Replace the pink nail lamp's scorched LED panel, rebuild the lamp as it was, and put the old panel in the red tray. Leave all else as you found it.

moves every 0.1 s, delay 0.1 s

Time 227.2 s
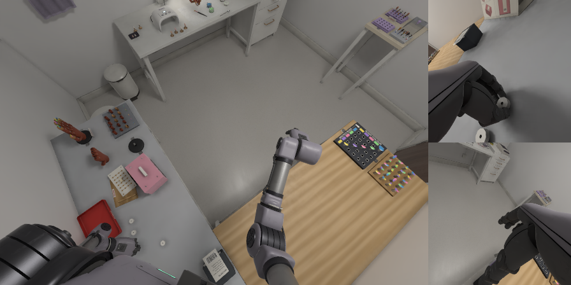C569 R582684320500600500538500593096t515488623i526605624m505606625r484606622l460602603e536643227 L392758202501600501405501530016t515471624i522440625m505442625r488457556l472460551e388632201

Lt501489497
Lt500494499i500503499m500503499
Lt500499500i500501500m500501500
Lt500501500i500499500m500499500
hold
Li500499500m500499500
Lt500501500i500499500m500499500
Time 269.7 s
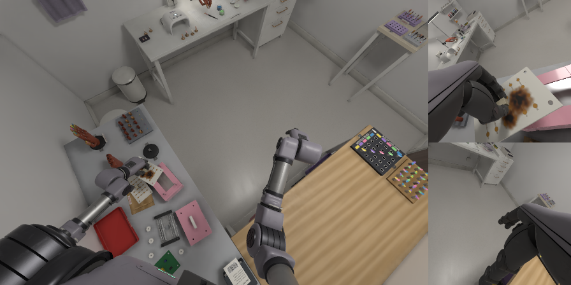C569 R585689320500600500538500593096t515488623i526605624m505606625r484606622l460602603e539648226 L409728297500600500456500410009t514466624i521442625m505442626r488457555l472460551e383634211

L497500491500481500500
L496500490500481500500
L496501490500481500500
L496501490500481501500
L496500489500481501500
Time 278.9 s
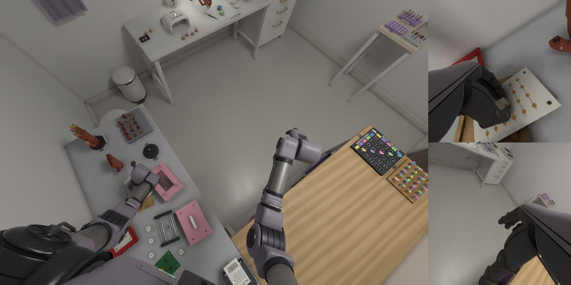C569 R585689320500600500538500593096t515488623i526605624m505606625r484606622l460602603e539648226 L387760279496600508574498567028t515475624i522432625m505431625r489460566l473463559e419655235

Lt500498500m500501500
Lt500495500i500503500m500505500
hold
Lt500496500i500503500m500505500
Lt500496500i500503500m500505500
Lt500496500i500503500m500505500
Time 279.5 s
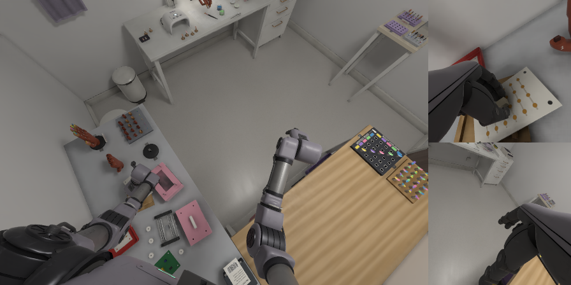C569 R585689320500600500538500593096t515488623i526605624m505606625r484606622l460602603e539648226 L388760279496600508574498567020t515470624i522435625m505436625r489460566l473463559e419655235

Lt500496500i500503500m500505500
Lt500496500i500504500m500505500
Lt500501500m500499500
Li500504501m500499500
Li500504500m500499499
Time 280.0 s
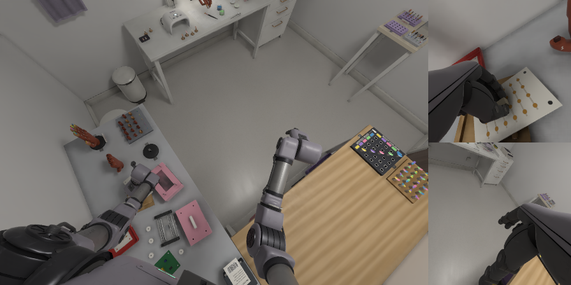C569 R585689320500600500538500593096t515488623i526605624m505606625r484606622l460602603e539648226 L388759279496600508574498567012t515467625i522440625m505441626r489460566l473463559e419655235

Li500505500
Lt500495499i500502499m500503499
Lt501488497i500503498m500505498r500500498l500500498
Lt501483495i500505497m500507497r500500497
Li499507497l500500497
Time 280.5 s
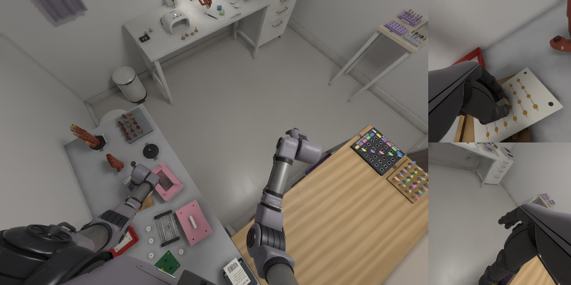C569 R585689320500600500538500593096t515488623i526605624m505606625r484606622l460602603e539648226 L388759279496600508574498567011t515467624i521442625m505441625r489460566l473463559e419655235

Lt501487496r500500497
Lm500506498r500500497l500500498
Ll500500498
Lr500500497l500500498
L500499500
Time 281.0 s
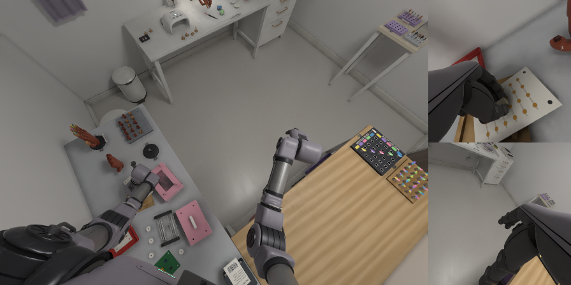C569 R585689320500600500538500593096t515488623i526605624m505606625r484606622l460602603e539648226 L388760279496600508574498567010t515466624i521441625m505442625r489460561l473463555e419655235

L500493500r500499497l500499498
L499485500
L499475500
L500467500m500507497r500499499l500499498
L500462500
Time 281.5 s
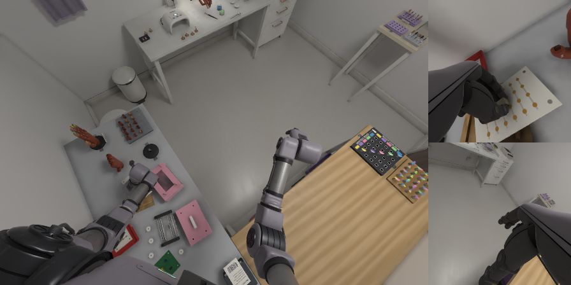C569 R585689320500600500538500593096t515488623i526605624m505606625r484606622l460602603e539648226 L387753279495600508574498567010t515466624i521441625m505442625r488459557l473462553e415654229

L500461500
L499461501
L500465500
L500473500
L500481500
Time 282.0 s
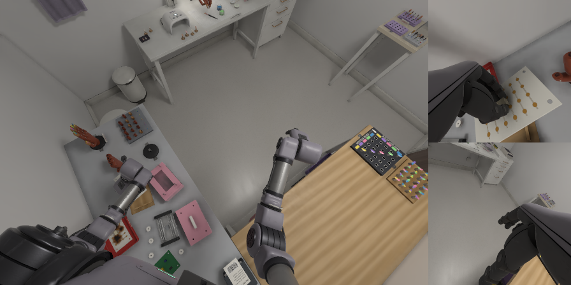C569 R585689320500600500538500593096t515488623i526605624m505606625r484606622l460602603e539648227 L388733279496600508574498567009t515466624i521442625m505442625r488458557l472461551e404649219

L500490501
hold
L500500500
hold
B500499500
B497490500
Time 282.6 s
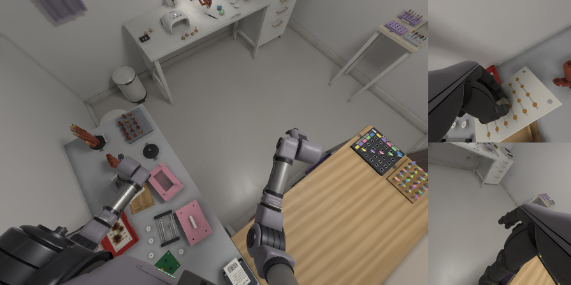C569 R585689320500600500538500593096t515488623i526605624m505606625r484606622l460602603e539648226 L388728279496600508574498567009t515466624i521442625m505442625r488458557l472461551e401648218

B494476500
B490462500
B488455499
B488457499
B492468500
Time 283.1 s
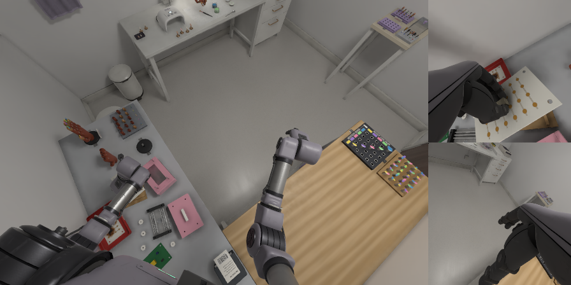C569 R587687313500600500538500592096t515488623i526605624m505606625r484606622l460602603e538646222 L389726274496600508575498567009t515466624i521442625m505442625r488458557l472461551e400646215

B496484500
hold
Lt502486495i499506498r500499499l500499500
hold
hold
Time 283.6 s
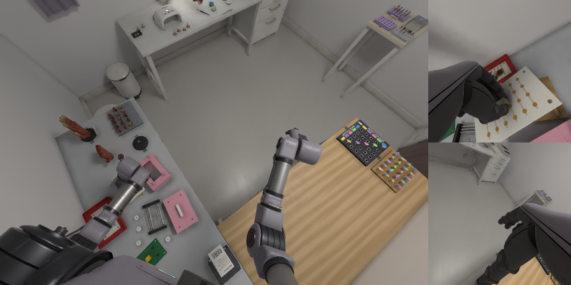C569 R584685321500600500537500593096t515488623i526605624m505606625r484606622l460602603e538644227 L387724280495600508574498567009t515466624i521441625m505442625r488457556l472460551e401644218

hold
hold
L502500502499507500500
L504500503499514501500
L505500504499518501500
L505500504499519501500
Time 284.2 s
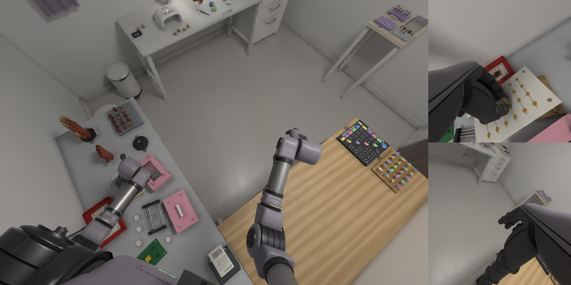C569 R585685321500600500537500593096t515488623i526605624m505606625r484606622l460602603e538644227 L388724280496600507580499559009t516466624i521441625m505442625r488457556l472460551e402644217

L504500505499519502500
L505500505499519501500
L505500505499519501500
L505500504499519501500
L505500504499519501500
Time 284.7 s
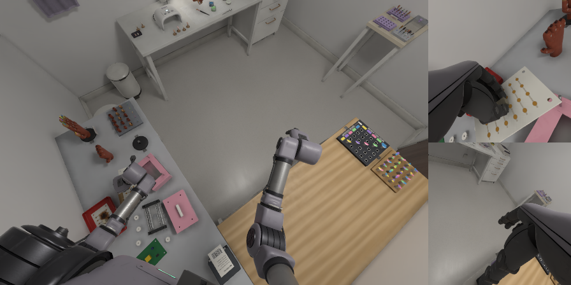C569 R584685321500600500537500593096t515488623i526605624m505606625r484606622l460602603e538644227 L390724283496600506596502528009t516466624i521441625m505442625r488457556l472460551e406645212

L504500505500519501500t501487496m500508496
L504500505500519501500
L505500503499519501500
L505500504499518501500
L505500505499519500500
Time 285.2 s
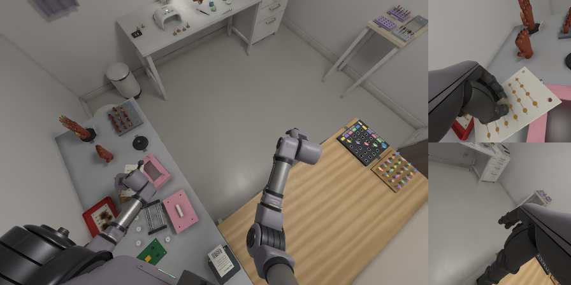C569 R585685321500600500537500593096t515488623i526605624m505606625r484606622l460602603e538644227 L393724285496600505600504492009t515466624i521441625m505442625r488457556l472460551e407644207

L504500505499519500500
L504500505499519501500
L505500504500518501500
L505500504500519500500
L504500504499519500500
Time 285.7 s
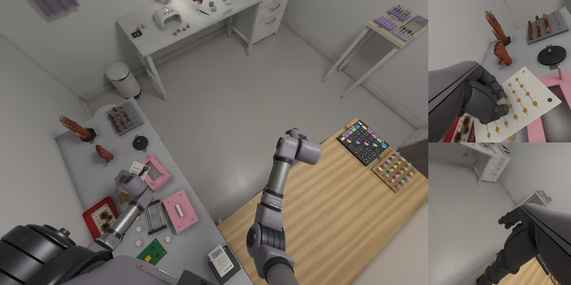C569 R585685321500600500537500593096t515488623i526605624m505606625r484606622l460602603e538644227 L396724288497600504591505458009t515466624i521441625m505442625r488457556l472460551e405642203

L504499505499519500500
L505500505499519500500
L504500504499518500500
L504500505500519500500
L505500505500519500500
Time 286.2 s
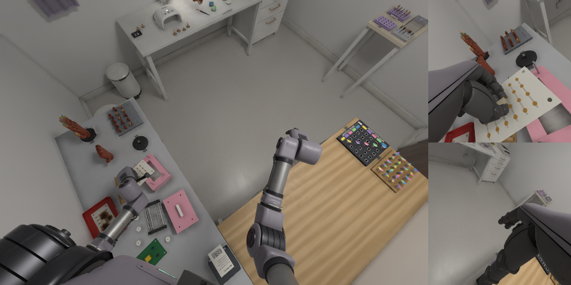C569 R585685321500600500537500593096t515488623i526605624m505606625r484606622l460602603e538644227 L398724290497600503571504429009t515466624i521441625m505442624r488457556l472460551e400639200

L505500504499518500500
L505500505499519500500
L505499505500519500500
L504500504500519500500
L504500504499519500500
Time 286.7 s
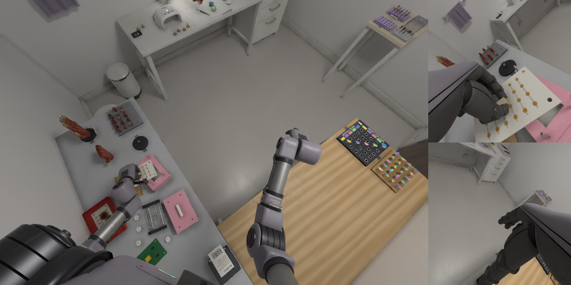C569 R585685321500600500537500593096t515488623i526605624m505606625r484606622l460602603e538644227 L401724293498600503541503409009t515466624i521441625m505442624r488457556l472460551e395636200

L504500505499519500500
L505499505499519500500
L505500504499518500500
L505500505500518500500
L505500506500519500500
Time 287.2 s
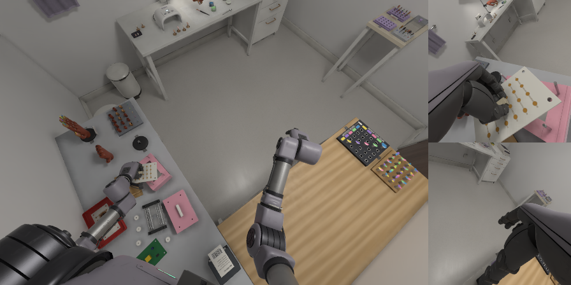C569 R585685321500600500537500593096t515488623i526605624m505606625r484606622l460602603e538644227 L403724295498600501507502400009t515466624i521441625m505442624r488457556l472460551e390634203

L504499505499519500500
L504499505499520500500
L505500504499519500500
L505500505499519500500
L505500505499520500500
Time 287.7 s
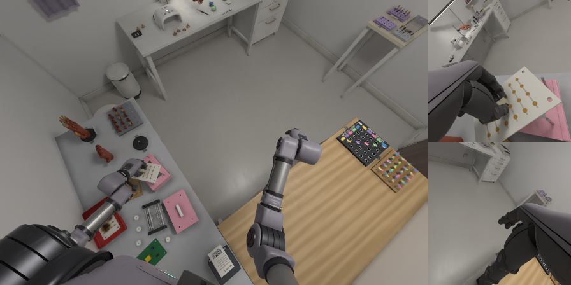C569 R585685321500600500537500593096t515488623i526605624m505606625r484606622l460602603e538644227 L406725298499600501472501404009t515466624i521441625m505442624r488457556l472460551e386632208

L504500505499520500500
L505499504499519500500
L505500504499519500500
L504500504499518499500
L504500504499517499500
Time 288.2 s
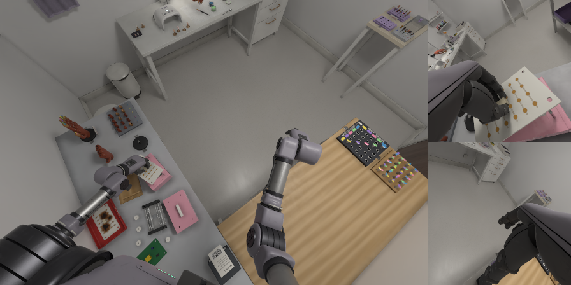C569 R585685321500600500537500593096t515488623i526605624m505606625r484606622l460602603e538644227 L408725300499600500441499420009t515466624i521441625m505442624r488457556l472460551e380630216

L502500503500510500500
L501500501
hold
hold
L499503500500503499500
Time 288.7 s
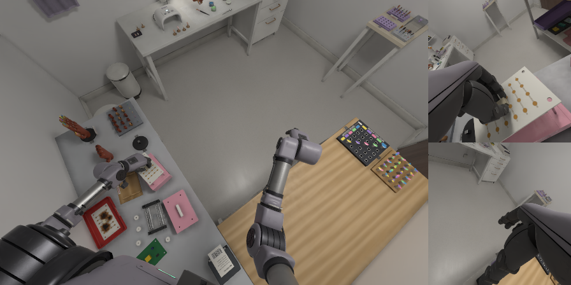C569 R584685321500600500537500593096t515488623i526605624m505606625r484606622l460602603e538644227 L409725301499600500429500430009t515466624i521441625m505442624r488457556l472460551e378629221

L499507500501506499500
L499508501
L501507500
L501506500
L500506500
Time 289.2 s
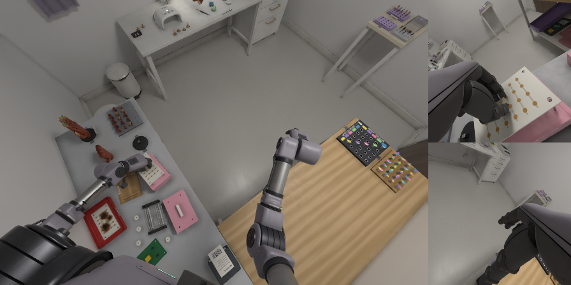C569 R585685321500600500537500593096t515488623i526605624m505606625r484606622l460602603e538644227 L409728301500600501425501434009t515466624i521441625m505442624r488457556l472460551e380630223

L499505501
L499503501
L499502500
L499501498
L500501498
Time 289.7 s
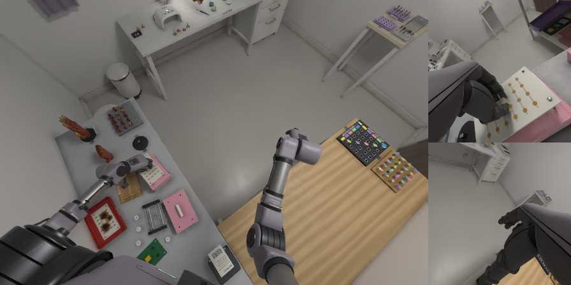C569 R585685321500600500537500593096t515488623i526605624m505606625r484606622l460602603e538644227 L409730301500600501425501434009t516466624i521441625m505442624r488457556l472460551e381632224

L502501499
L502501500
L501501502
L499500502t500487496i500505499m500508496
L498500501
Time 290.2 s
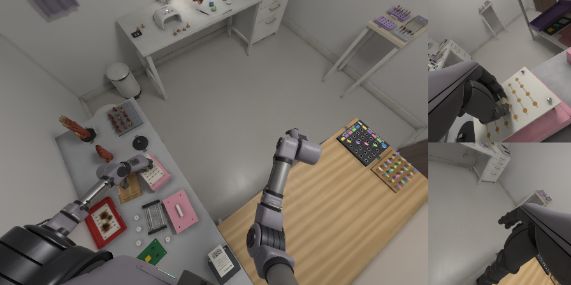C569 R585685321500600500537500593096t515488623i526605624m505606625r484606622l460602603e538644227 L410731301500600501425501434009t515466624i521441625m505442624r488457556l472460551e382632224

L498500499
L499500498
L500500499
L501501499
L501502500
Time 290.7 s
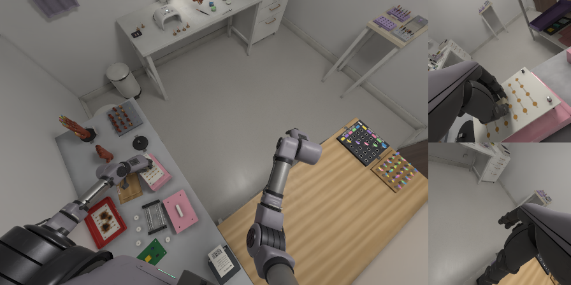C569 R585685321500600500537500593096t515488623i526605624m505606625r484606622l460602603e538644227 L409731301500600501425501434009t515466624i521441626m505442624r488457556l472460551e381632224

L500502501
hold
hold
hold
L499500501
L499499501
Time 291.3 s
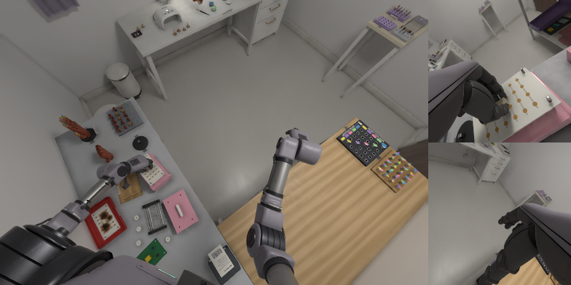C569 R585685321500600500537500593096t515488623i526605624m505606625r484606622l460602603e538644227 L409732301500600501425501434009t515466624i521441626m505442624r488457556l472460551e382632224

L499499500
L499499499
L500500499
L502500499
L502500500
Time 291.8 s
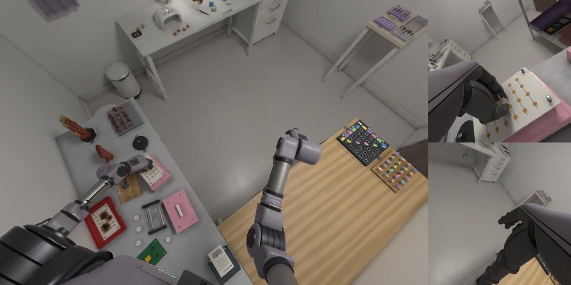C569 R585685321500600500537500593096t515488623i526605624m505606625r484606622l460602603e538644227 L409731301500600501425501434009t515466624i521441626m505442624r488457556l472460551e382632224

L501500502
L499500502
L498500501
L498500499
hold
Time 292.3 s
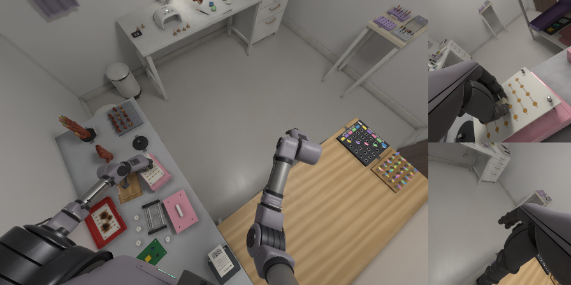C569 R585685321500600500537500593096t515488623i526605624m505606625r484606622l460602603e538644227 L409732301500600501425501434009t515466624i521441626m505442624r488457556l472460551e382633224

L500500499
L501500499
L502500500
L501500502
L499500502
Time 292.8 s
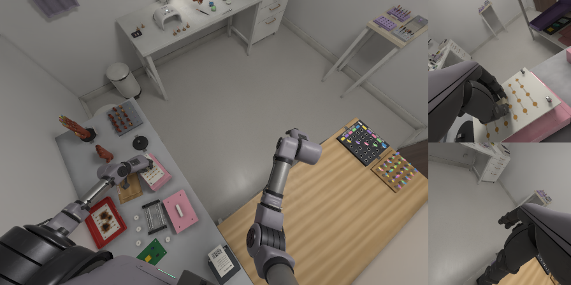C569 R585685321500600500537500593096t515488623i526605624m505606625r484606622l460602603e538644227 L410732301500600501425501434009t515466624i521441626m505442624r488457556l472460551e382633224

L498500501
hold
L500499500
hold
hold
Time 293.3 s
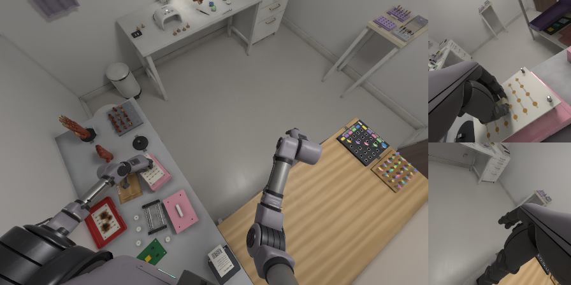C569 R585685321500600500537500593096t515488623i526605624m505606625r484606622l460602603e538644227 L409732301500600501425501434009t515466624i521441626m505442624r488457556l472460551e382633224

hold
L500507500
L500514500499500499500
L500518500
L500520500499500499500
L500517500
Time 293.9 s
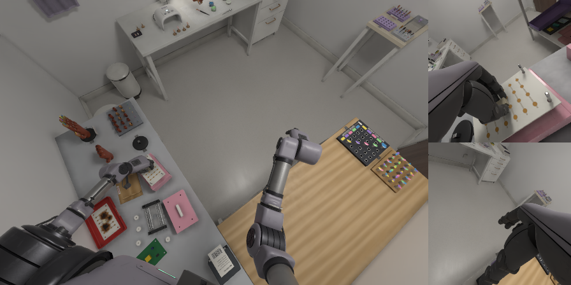C569 R585685321500600500537500593096t515488623i526605624m505606625r484606622l460602603e538644227 L409737301501600500425501434009t515466624i521441626m505442624r488457556l472460551e386635226

L501512501
L500506500
L500502500
hold
hold
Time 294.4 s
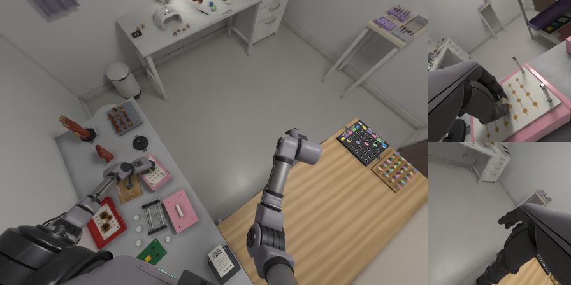C569 R584685321500600500537500593096t515488623i526605624m505606625r484606622l460602603e538644227 L409742301502600500425501434009t515466624i521441626m505442624r488457556l472460551e389638229

Lt501490497m500506497
Lt500497499i500502499m500502499
Lt500501500i500499500m500499500
hold
Li500499500m500499500
Lt500501500i500499500m500499500
Lt500503500i500497500m500497500
Lt500507500i501492500m500493500r500501503l500501502
Lt500507500m500493501r500502506l500502505
Lt500504500m500494501r500503507l501502506
Lt500499500i500501500m500499500r500502506l500501505
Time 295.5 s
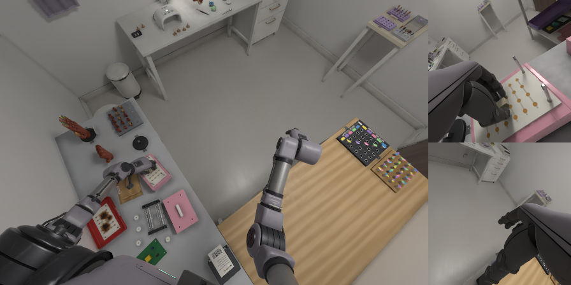C569 R585685321500600500537500593096t515488623i526605624m505606625r484606622l460602603e538644227 L409742301502600499425501434025t515474624i522433625m505435625r488458558l473461553e389638229

L500494500t500501500i500498500m500497500r500501504l500501503
L500485500t500505500i501494500m500494500r500500503l500500502
L499476500t500509500i501490500m500491500
L499470499t500511500i501489500m500489500l500500501
L501470494500501500500t500512500i501489500m500489500
